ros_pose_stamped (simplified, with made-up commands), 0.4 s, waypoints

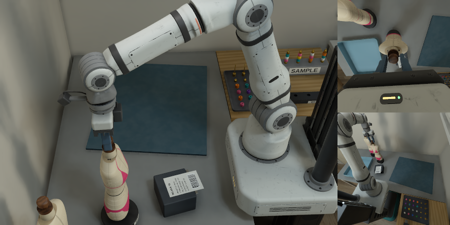R 538 162 370, 0 0 -100, 5 -100 0, 35. Base. Camera 404 871 1153, -2 -72 -70, -100 4 0
pose: {position: {x: 0.5379, y: 0.1617, z: 0.3700}, orientation: {x: 1.000, y: 0.024, z: -0.002, w: 0.000}}
gripper: {position: 0.0354}
base: {forward: 0.0000, left: 0.0000, turn_left: 0.000}

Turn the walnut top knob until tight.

pose: {position: {x: 0.5377, y: 0.1615, z: 0.3692}, orientation: {x: 1.000, y: 0.025, z: -0.003, w: 0.000}}
gripper: {position: 0.0154}
